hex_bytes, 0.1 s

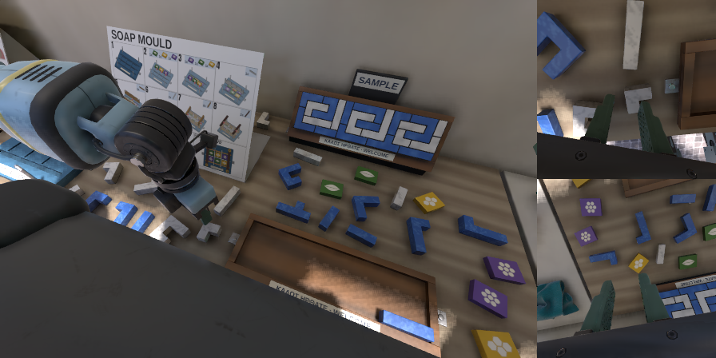R 389 204 201, 0 100 0, -93 0 37, 31. L -142 398 213, 1 100 1, 76 0 -65, 30. Base. Head 21 53. Camera 1327, 0 80 60, 100 0 0

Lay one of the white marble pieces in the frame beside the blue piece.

800800800800800800B89800800800800800800B9184B8BC800800800
